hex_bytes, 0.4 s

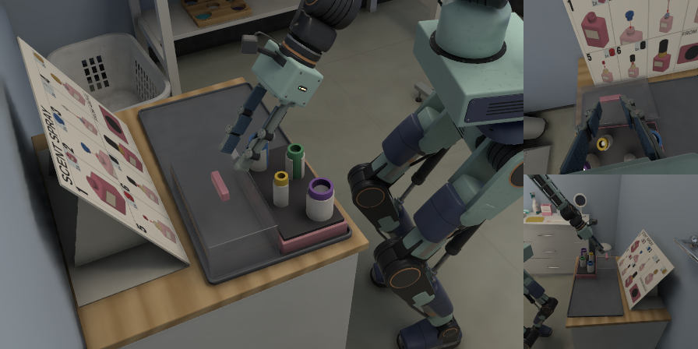R -58 646 728, -54 79 -30, -48 0 87, 43. Camera 803, -2 69 72, 100 3 0

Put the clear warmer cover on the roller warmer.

8BE7D995272D8108F9B0D
